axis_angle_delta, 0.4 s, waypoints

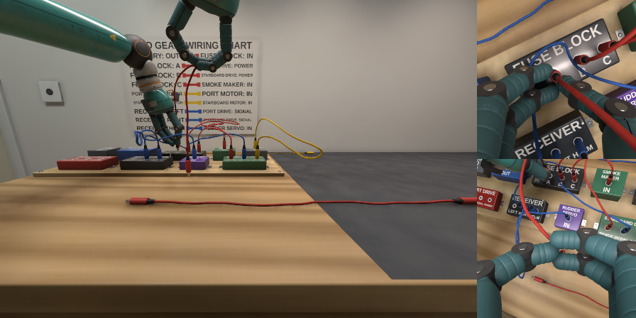R 533 79 230, 46 34 -82, 32 -92 -20, 0, tips 0 -7 129, 12 3 130, -12 3 131. L 688 199 73, 27 -22 -94, -48 -88 7, 0, tips 0 9 145, 12 -12 147, -12 -4 145. Base. Head 0 13. Camera 190 0 124, 98 0 -22, 0 -100 0

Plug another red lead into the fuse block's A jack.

right position: 0.0 0.0 0.0; thumb: 0.0 0.4 -0.3; index: 0.0 -0.2 -0.1; middle: 0.0 -0.4 -0.2
left position: 0.0 0.0 -0.8; rotation: -0.46 -0.88 0.09 0.1; thumb: 0.0 -0.5 -0.2; index: 0.0 0.6 -0.2; middle: 0.0 0.0 0.0
base: 0.0 0.0 0.0
